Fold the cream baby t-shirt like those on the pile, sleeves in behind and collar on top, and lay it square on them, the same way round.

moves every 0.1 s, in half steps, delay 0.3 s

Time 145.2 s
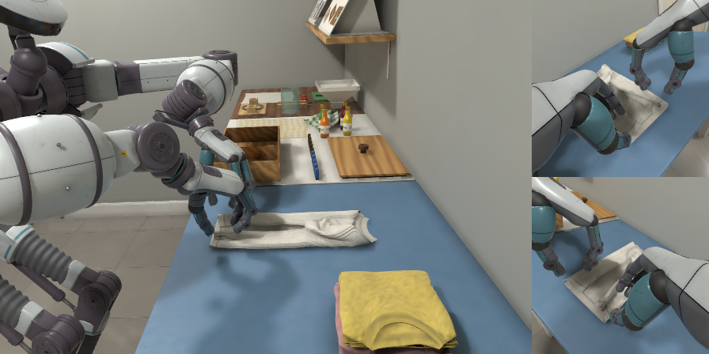C522 R474606453499597525595493531034t521531653i530586654m506586654e370545348 L472606481497597475408507538035t521470653i530415654m506414655e461553621

R495510508 L499510497
hold
hold
hold
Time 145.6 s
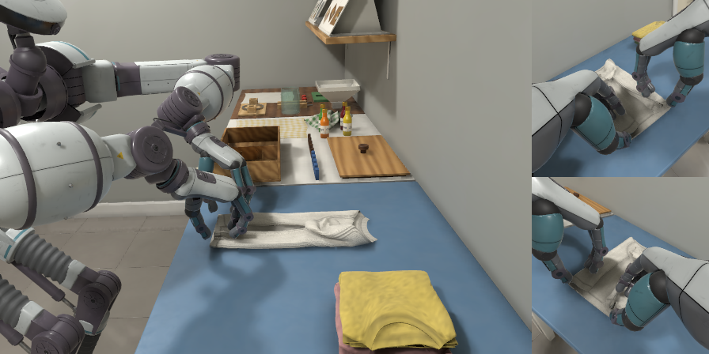C522 R473609456501597525597493523034t521531653i530586654m506586654e372546348 L472609480499597475405507529035t521470653i530415654m506414655e463556617

R501504498 L502504501
R501508498 L502508501
R503512499 L503514502
R503512499 L504514501
R504514498 L504516501
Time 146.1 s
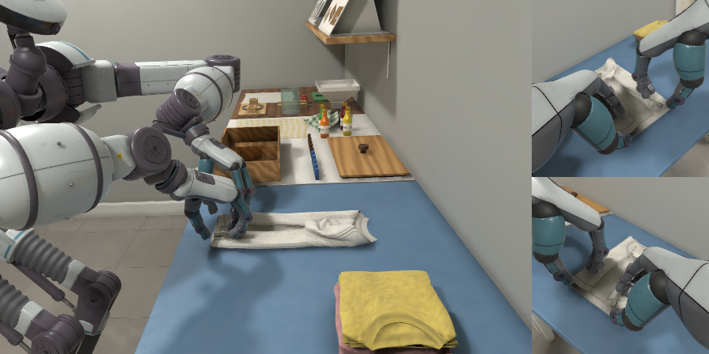C522 R472610455501597525597493523034t521531653i530586654m506586654e371547348 L472610480499597475405507529035t521470653i530415654m506414655e463556617

R504514498 L502514501
R503514499 L502514501
R501510498 L502512501e500500500
R501506498e502498501 L502508501
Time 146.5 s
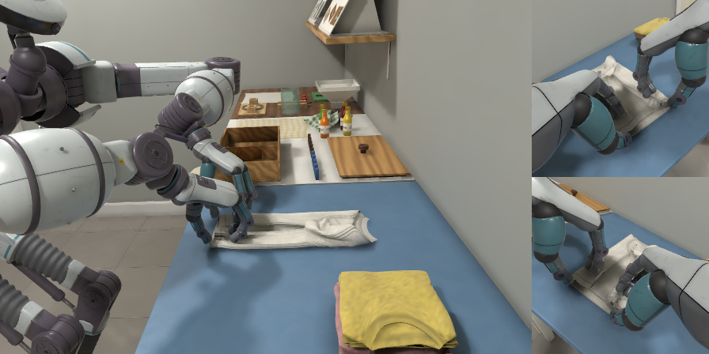C522 R473613455501597525597493523034t521531653i530586654m506586654e372548348 L473613480499597475405507529035t521470653i530415654m506414655e462558618

Re503494502
L502506501
R500506500m499501501
hold
